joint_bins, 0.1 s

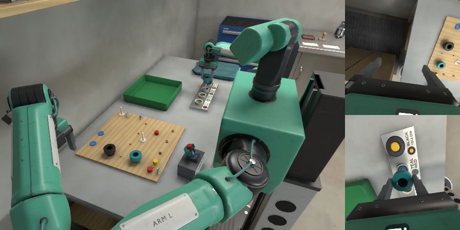R joints 100 107 -97 106 -92 94 -87, 346 -661 121, -1 0 -100, -100 6 1, 52. L joints 104 57 -84 100 -80 105 -136, 571 339 278, 1 0 -100, 0 -100 0, 110. Torso joints 548. Camera 118 619 767, 27 -75 -60, -94 -35 2

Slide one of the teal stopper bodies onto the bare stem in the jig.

127 128 127 128 128 127 128 103 128 128 128 128 128 128 128 255 128
